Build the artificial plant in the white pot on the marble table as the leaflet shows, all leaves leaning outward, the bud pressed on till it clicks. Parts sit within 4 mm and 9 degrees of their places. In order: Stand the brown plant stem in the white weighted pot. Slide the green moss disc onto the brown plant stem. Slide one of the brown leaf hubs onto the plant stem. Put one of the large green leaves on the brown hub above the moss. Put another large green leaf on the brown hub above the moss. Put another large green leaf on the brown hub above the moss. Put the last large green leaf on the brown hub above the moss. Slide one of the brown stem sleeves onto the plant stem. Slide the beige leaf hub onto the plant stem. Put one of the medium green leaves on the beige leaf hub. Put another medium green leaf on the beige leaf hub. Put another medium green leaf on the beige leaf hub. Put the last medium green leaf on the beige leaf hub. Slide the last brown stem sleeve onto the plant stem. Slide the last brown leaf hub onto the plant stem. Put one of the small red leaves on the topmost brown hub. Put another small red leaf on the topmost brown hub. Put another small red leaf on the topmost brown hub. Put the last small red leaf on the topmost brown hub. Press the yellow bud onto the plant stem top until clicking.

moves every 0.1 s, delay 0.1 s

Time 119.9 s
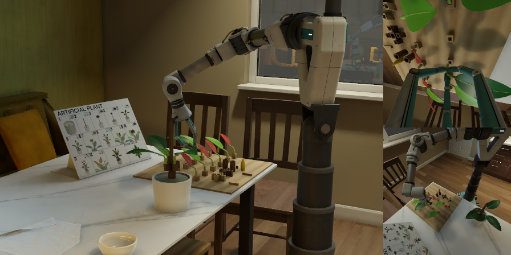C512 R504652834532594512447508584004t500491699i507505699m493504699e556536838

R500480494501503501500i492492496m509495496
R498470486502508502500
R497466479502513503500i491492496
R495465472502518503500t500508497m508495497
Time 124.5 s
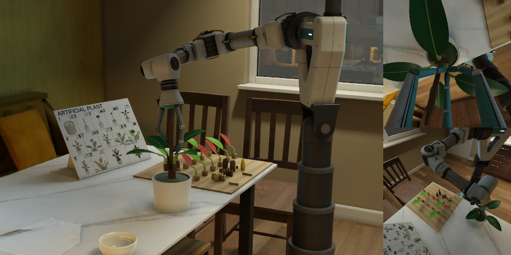C512 R489621712513596476599488507003t500491698i507504699m494504699e519539807

R500504498
R502505499500500500500
R502506500
R502506500
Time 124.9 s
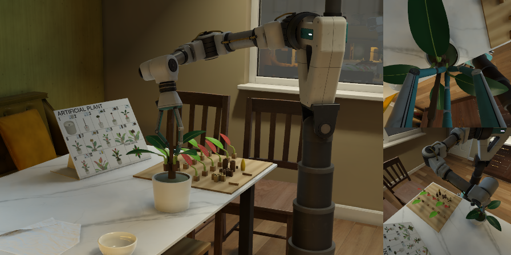C512 R489623712514596477599487506004t500491699i507504699m494504699e519539806

R501506499
R501506499
R501506499
R501506499
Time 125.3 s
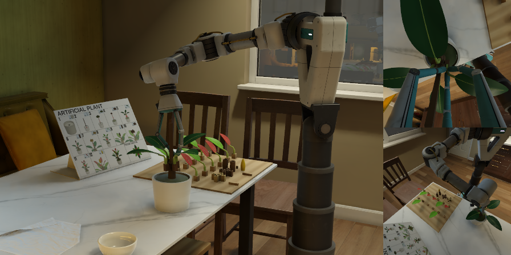C512 R489625712514596477599487506004t500491699i507504699m494504699e519540806

R501505499
R501503499
Ri490492495m507495497
hold
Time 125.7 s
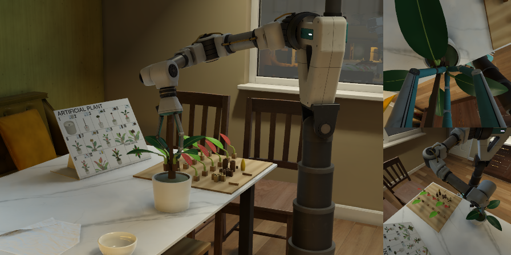C512 R489627712514596477599487506004t500491699i507504699m494504699e519541806

hold
Rt500504499i495496498m504498499
Rt500501500i501500500m500501500
Rt500499500m499501500
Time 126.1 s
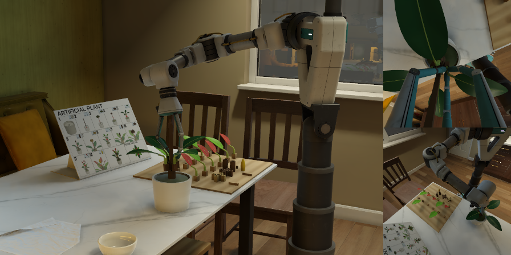C512 R489627712514596477599487506004t500491699i507504699m493504699e519541806

Rt500498500i502501500m499501500
Rt500497500m498501500
Ri502501500
hold
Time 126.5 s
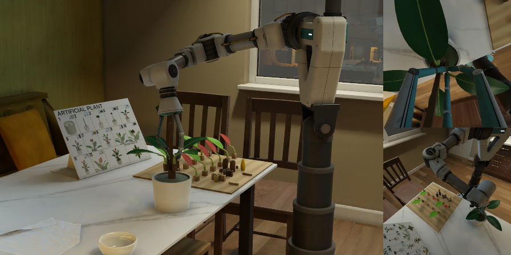C512 R489627712514596477599487506009t500488699i509505699m491506699e519541806

hold
R501497500
R499494502500499500500
R497490504i501500500m499500500
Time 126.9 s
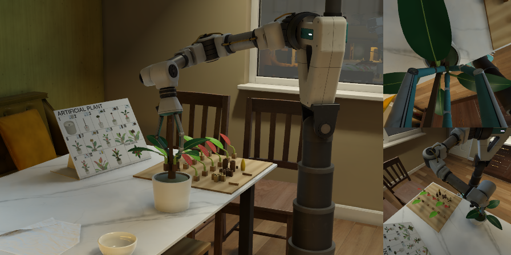C512 R489627712514596477599487506011t500487699i511506700m490506699e519541806

R495486504
R495483506
R495480510500501500500
R496477517t500495500i505503500m495503500
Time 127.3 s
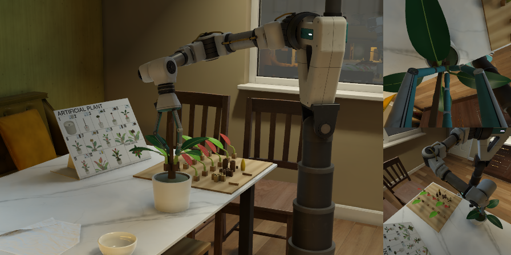C512 R487622714514596477599487507012t500487699i511506700m490506699e520539807

R497474523t500490500i508505500m491505500
R501476530501501501500
R508480536503502501500m495503500
R516488544504503501500
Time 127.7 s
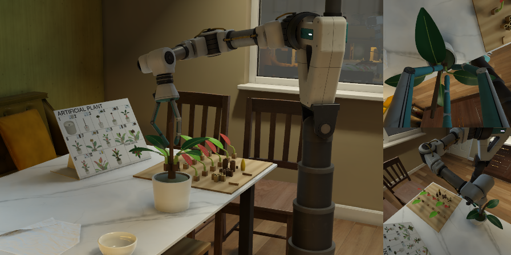C512 R486615722513596477599487505031t500478699i519510700m481511699e525535815

R524496550505504501500
R530503554505504501500
R535509554505504501500
R538513554505504501500
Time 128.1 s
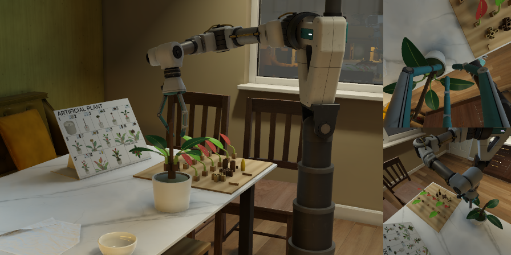C512 R493614740511598481599489500032t500478699i519511700m480511699e538532827

R539517552505504501500
R539518552505504502500
R540520550505504502500
R540521549504504502500
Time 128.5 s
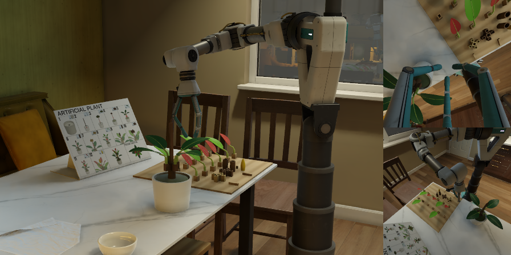C512 R504619757509599486599491495032t500478699i519511700m480511699e551531836

R541523549504504501500
R540524548504505501500
R541525548505505502500
R541526547505505502500
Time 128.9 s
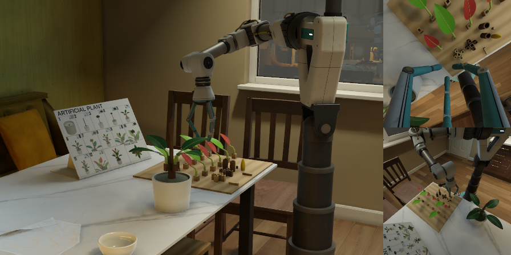C512 R519628776506599490599493489032t500478699i519511700m480511699e574526845

R541527546505504502500
R540528545505504502500
R540529545505504502500
R538529543504504502500e538488503
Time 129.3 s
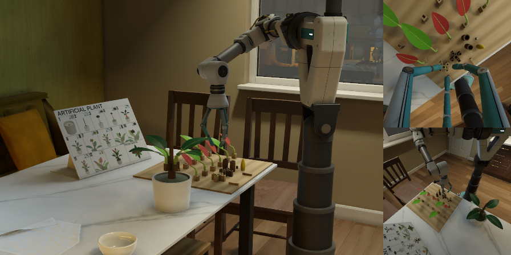C512 R532638793503600496599497483032t500478699i519511700m480511699e588520848

R535528538504504502500
R528524531503504502500
R521520522
R513514514
